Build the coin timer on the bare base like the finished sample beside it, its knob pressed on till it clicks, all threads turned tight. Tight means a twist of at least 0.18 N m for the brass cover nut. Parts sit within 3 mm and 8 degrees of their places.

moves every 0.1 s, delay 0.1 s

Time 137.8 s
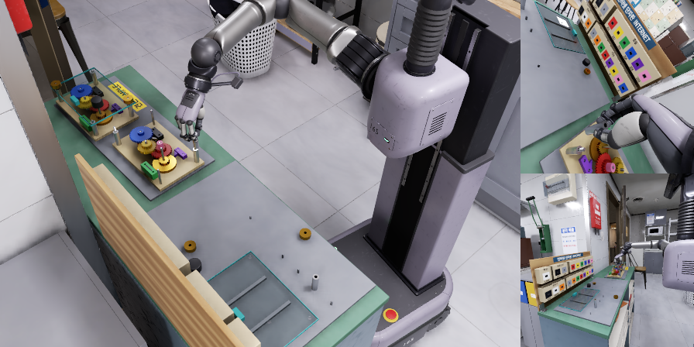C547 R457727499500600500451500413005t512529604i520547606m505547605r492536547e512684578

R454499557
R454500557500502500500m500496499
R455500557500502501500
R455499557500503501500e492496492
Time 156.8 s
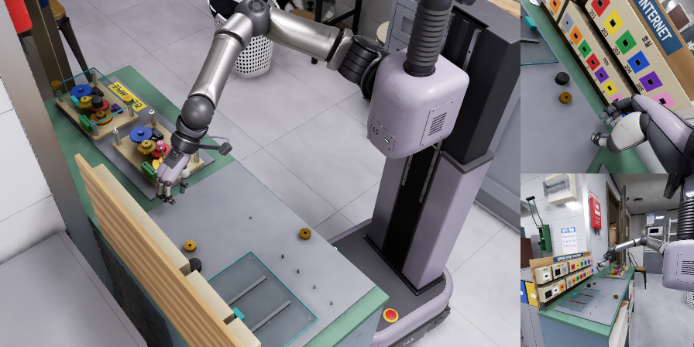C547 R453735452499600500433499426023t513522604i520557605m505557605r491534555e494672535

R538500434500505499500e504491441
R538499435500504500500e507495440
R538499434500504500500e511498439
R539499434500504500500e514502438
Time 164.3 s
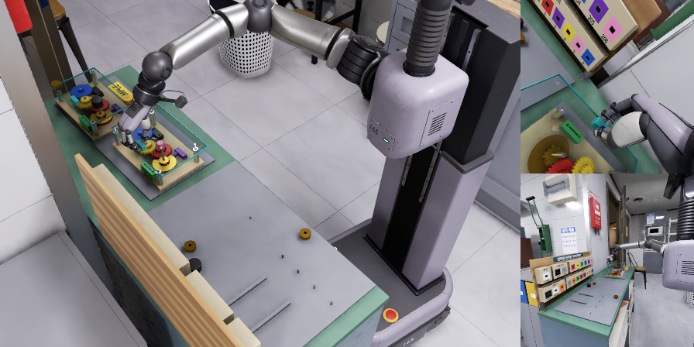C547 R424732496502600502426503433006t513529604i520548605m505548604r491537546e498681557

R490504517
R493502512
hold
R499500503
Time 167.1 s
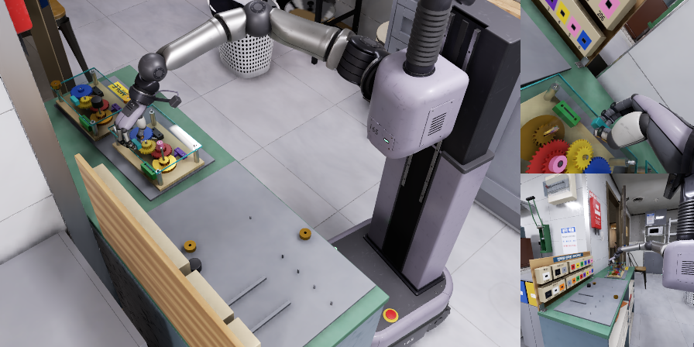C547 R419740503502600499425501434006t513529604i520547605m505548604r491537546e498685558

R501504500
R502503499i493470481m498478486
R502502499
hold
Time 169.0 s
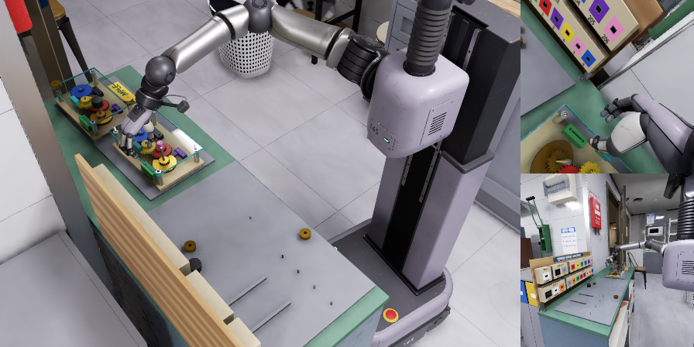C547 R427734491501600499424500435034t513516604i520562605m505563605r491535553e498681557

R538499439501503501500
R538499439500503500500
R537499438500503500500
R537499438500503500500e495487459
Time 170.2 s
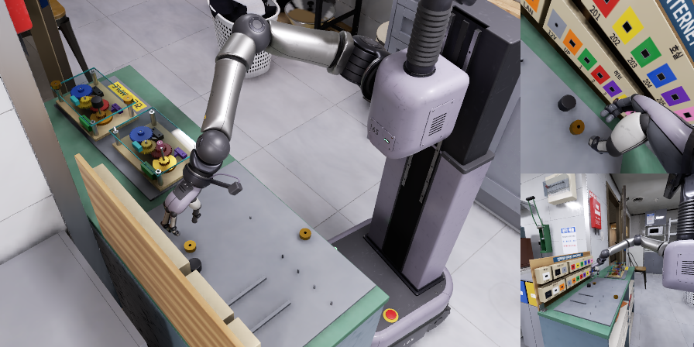C547 R457742439500600500418500442035t513515604i520563605m505563605r491534555e494673521

R503521497
R502509498500500501500
hold
hold
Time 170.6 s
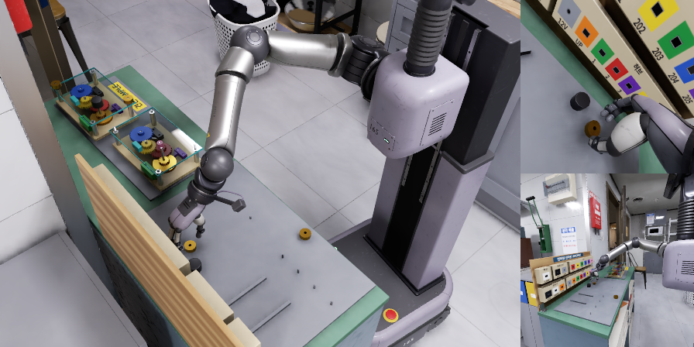C547 R458751437500600500418500442035t513515604i520563605m505563605r491534555e493677518

hold
hold
R501507501
R501513501t500504500i500495500m500496500
R501515501t500505500m500495500
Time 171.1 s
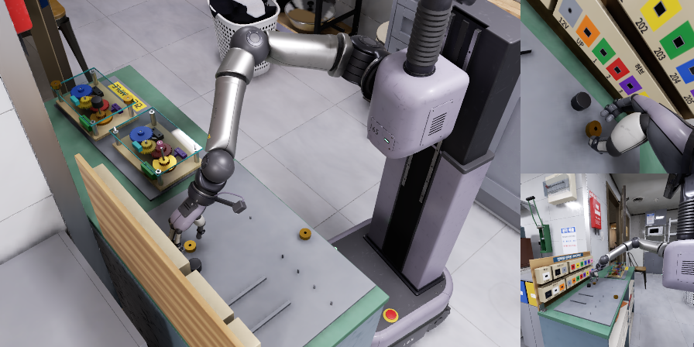C547 R458752436500600500418500442035t513515604i520563605m505563605r491534555e493677518

R501512500i500494500m500495500
R501507500t500504500i500494500m500495500
Rt500503500i500494500m500495500
Rt500503501i500494500m500495500
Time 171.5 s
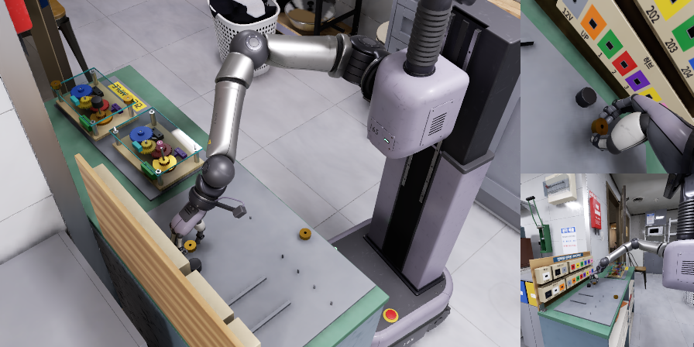C547 R458756437500600500418500443024t513520604i520556606m505557605r491534555e493679517

Rt500503499i499498499m500498499
Rt501512497i499495498m500496498r500500498
Rt502520493i498492497m500493496
Rt502521493i499491497m500492496r500500498
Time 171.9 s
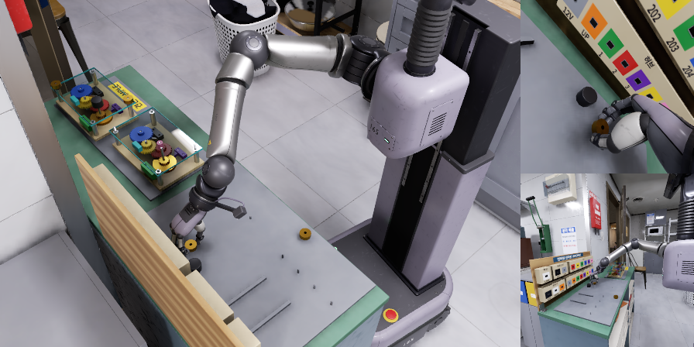C547 R458756437500600500418500442021t513521604i520554605m505555605r491534555e493679517

Rt502521494i498489497m499490497r500500498
R501496500t501519494m499489496r500500498
R501491500r500500498
R500475501r500500498
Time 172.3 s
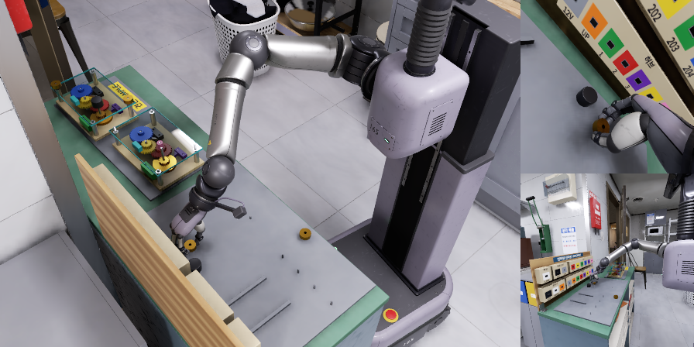C547 R458756437500600500418500442019t513523604i520553605m505555605r491534552e493679517

R498458504
R493446512r500500498e504477522
R487444522500501500500e504479529
R478453535r500501498e502487538
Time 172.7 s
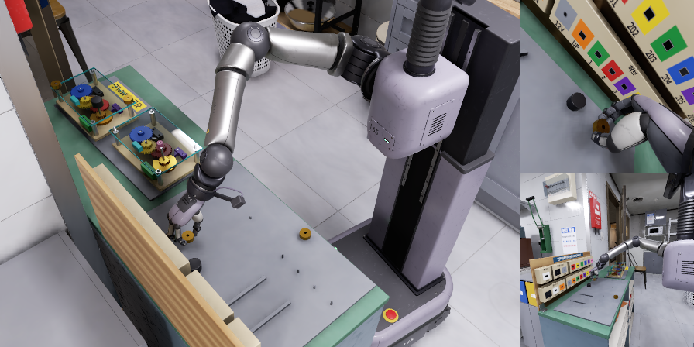C547 R457746438500600500418500443019t513523604i520553606m505555605r491534550e494674520

R471465546
R464479555500501500500
R461489560500501500500m500490496r500501499
R459495563
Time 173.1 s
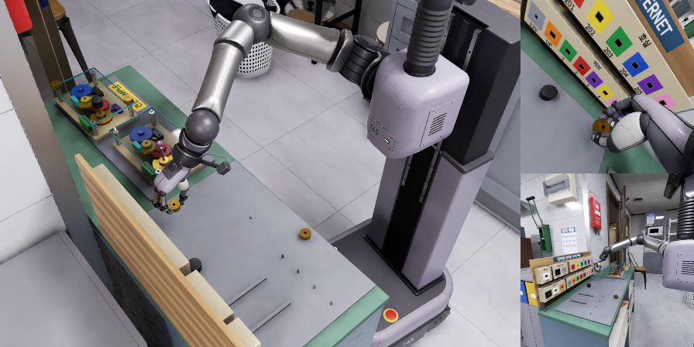C547 R449734451500600500418500443019t513523604i520553606m505555605r491535548e495671533

R459498564501501500500e503514540
R459499564e504516537
R459500564501502500500e504517532
R458499564
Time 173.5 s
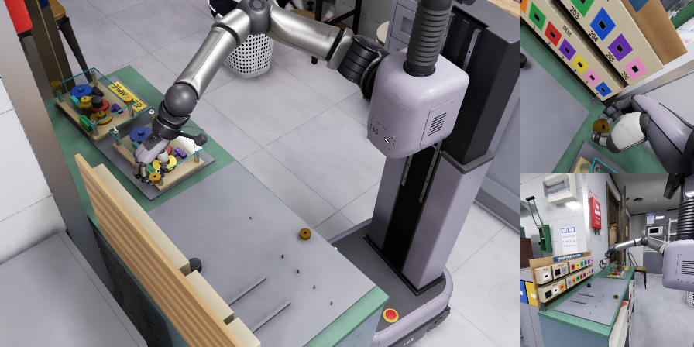C547 R435733471500600500417500444019t513523604i520553606m505555605r491536547e496674546

R458498563
R458499563500501500500
R459499563
R458499564500501501500
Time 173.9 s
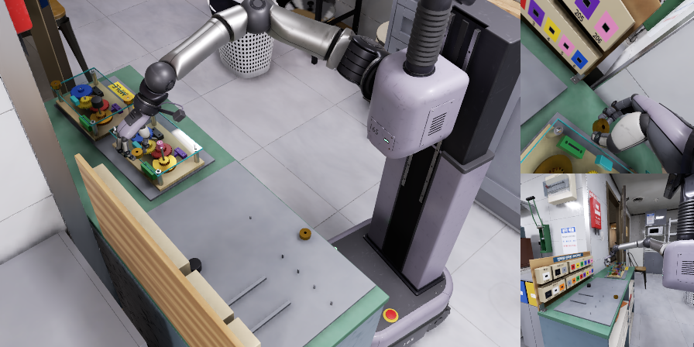C547 R422733491500600500416500445019t513523604i520553606m505555605r491536547e497679553

R459499563500501501500
R461503561t500519494
R466507554500501501500
R476508538
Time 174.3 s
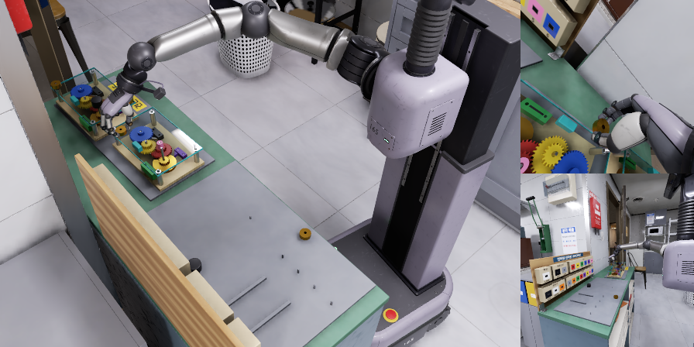C547 R407733514500600500416500446019t512523604i520553606m505555605r491536547e495685552

R487506521
R495503508
hold
hold
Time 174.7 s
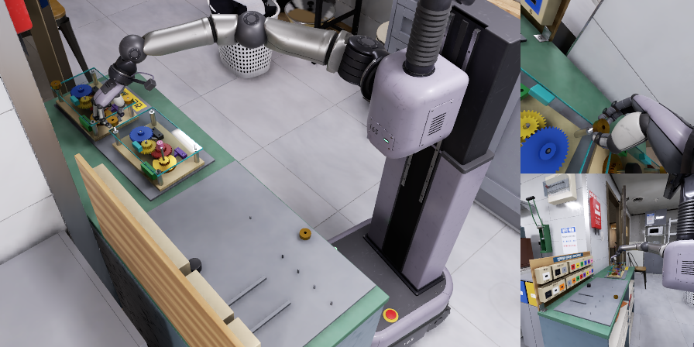C547 R403736521500600500415500447019t512522604i520553606m505555605r491536547e494687550

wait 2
R502499498499500500500
R503500497498500501500
R503501498
R502502499
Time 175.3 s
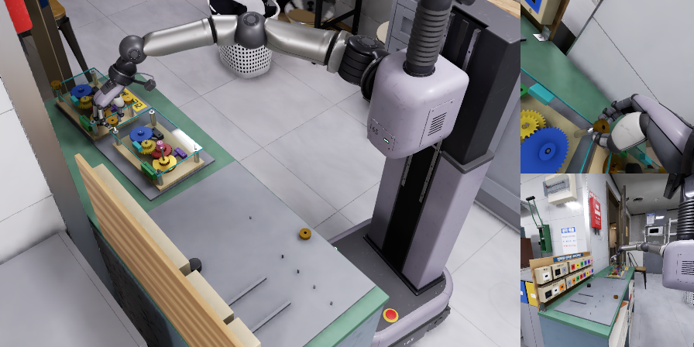C547 R403736521500600499415499447019t512522604i520553606m505555605r491536547e494687550

R501502500
R501504499
R501505499
R502507499
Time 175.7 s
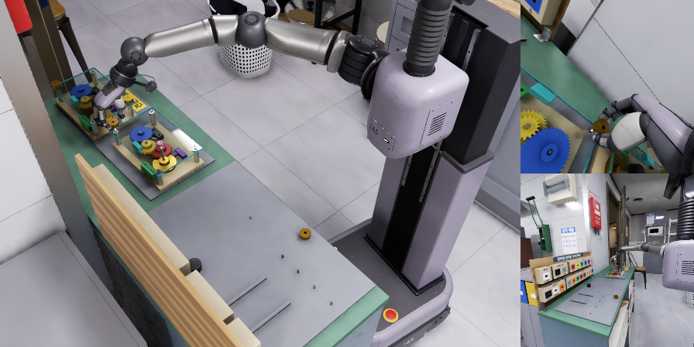C547 R403737521499600498415498447019t512522604i520553606m505555605r491536547e494688551

R502506500
R502505500
hold
hold
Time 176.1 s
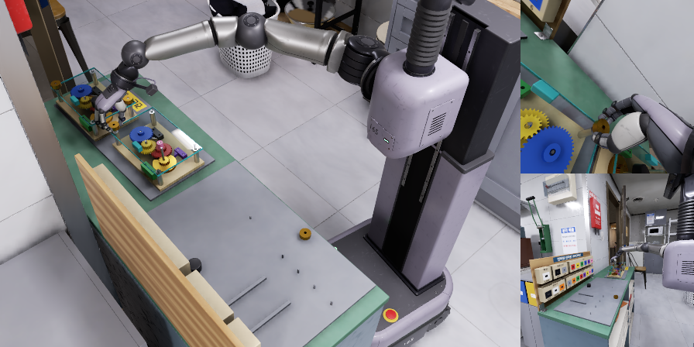C547 R403739521499600498415498447019t512522604i520553605m505555605r491536547e494689551

hold
R501499500500517500500e502496507
R501499499499534499500e504482505
R501499500499540500500t501510497i499495498m500495498
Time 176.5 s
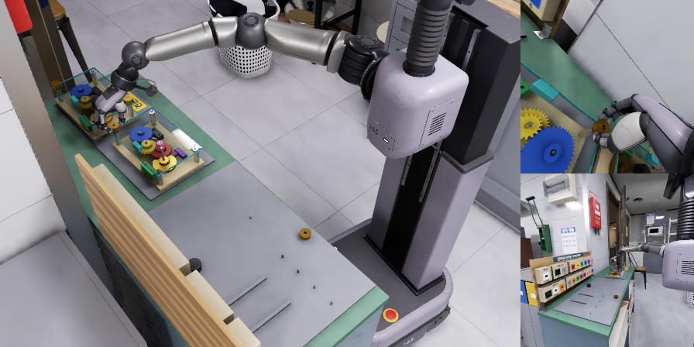C547 R403740521499600498414498450019t511523604i520553605m505555605r491536547e494688551

R502499500499531500500t501500500i500501500m500499500
R502499500500513500500t501498500i500502500m500501500
R502499500500494500500t501497500i500503500m500502500
R499499508501486500500t501496500i500503500m500503500
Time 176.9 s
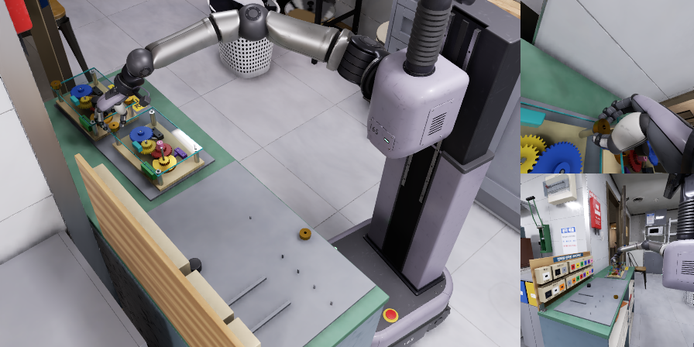C547 R403740520499600498402498482022t511521604i520555606m505557606r491536547e495683551

R494499523502487500500t501494500i500508499m500505499r500499502
R491499528t502503500i500497499m501498499r500498508
R491498521t502511499i499493499m501493499r500498506
R493498508501499500500t502519496i499489498m500489497r500500502
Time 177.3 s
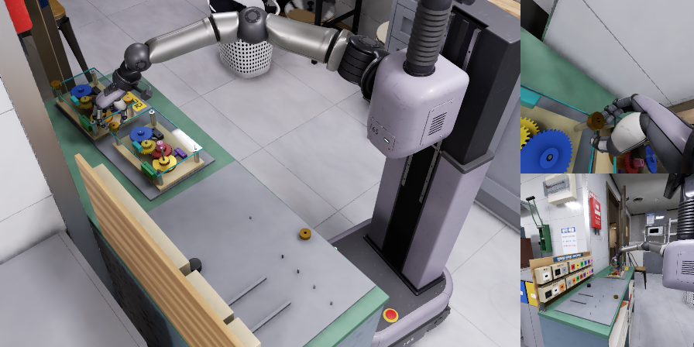C547 R401740526499600499405499470030t512517604i520560605m505561605r491535550e495686552

R495498498t500501501i500501501m500499501r500500502
R497498487i501504501
R501499475
R506499466
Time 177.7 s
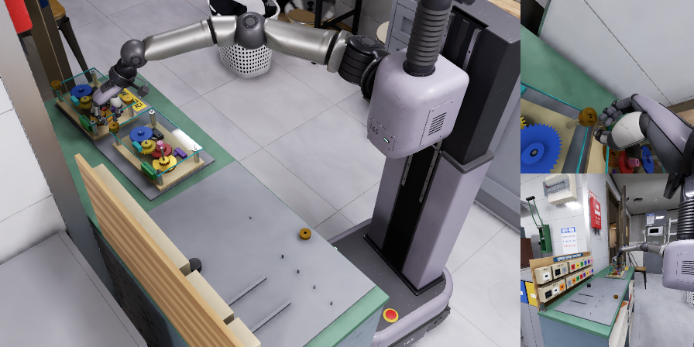C547 R399740526500600500405500469019t513525604i520555605m505556605r491534555e493687547

R513499462500500500500
R520498467
R525498479t510506500e508486520
R519499501t508509499e510492525
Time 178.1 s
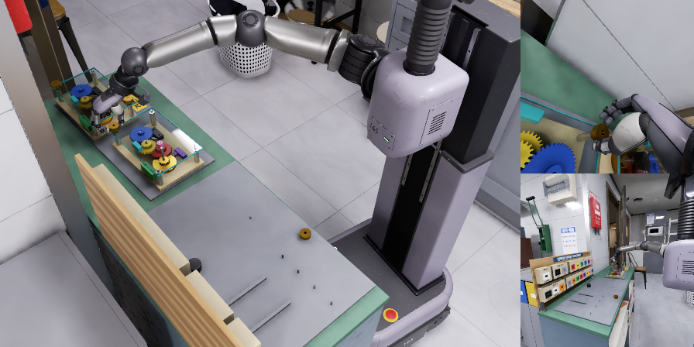C547 R402740518500600500405500469029t507515605i520556605m505557606r491534555e494684547

R509500522t502502499e507501522
R499499534
R493499539t498499500m500499499
R488500535m499493497
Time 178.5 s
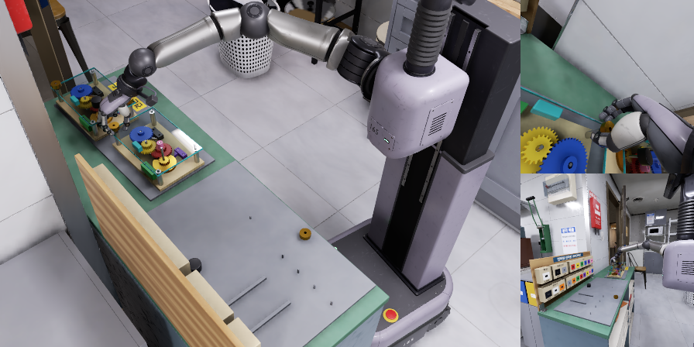C547 R405739519499600500405499469025t514523604i520556605m507563607r491534555e496683554

R483500522m499491497
R484500499i497491498
R490499476i499496499m500499500
R500500463i500499500m500501501
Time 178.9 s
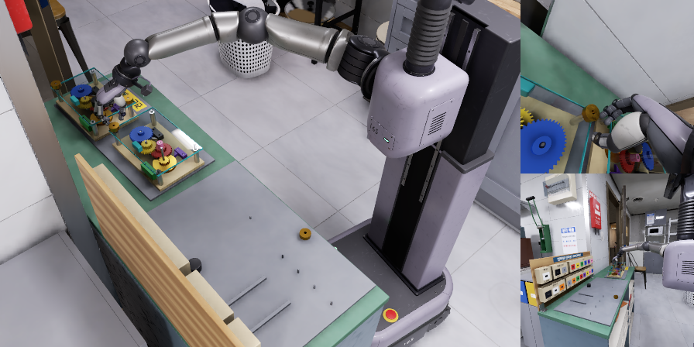C547 R401740528500600500405500469022t512522604i520557605m505556604r491534555e495686551

R510499461
R519498468t504503500
R524498481t508508500
R519499502t506508499
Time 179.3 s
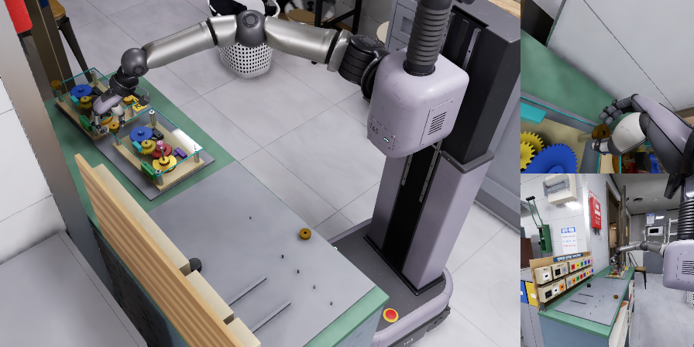C547 R402740517500600500405500469028t509516605i520556605m505556605r491534555e494684547

R509499522t501502500
R499499533
R493499539
R488500536m498493498
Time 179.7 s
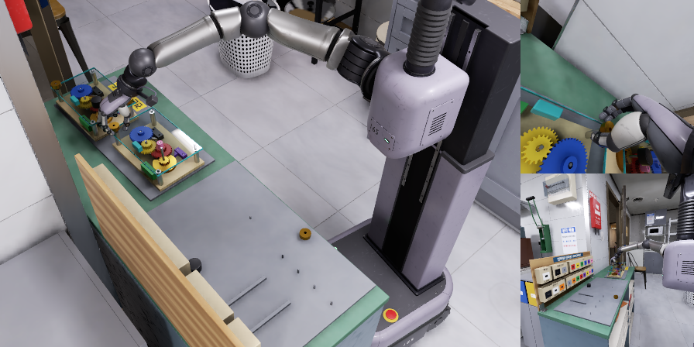C547 R405739519499600500405499469024t513522605i520556605m507563607r491534555e496682553

R483501522m498491497
R484500499i498491499
R490499475i499496499m501500500
R500500463i500499500m501501501e495501483
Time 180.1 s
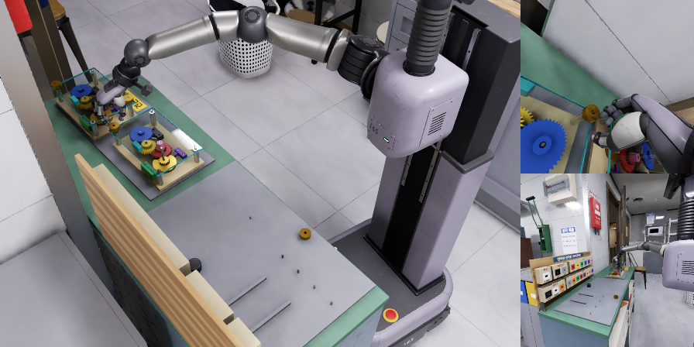C547 R400740527500600500405500469021t513522605i520556605m505555604r491534555e494686548

R511499461i500501500
R519498468
R523498481t508508499
R519499502t505507499
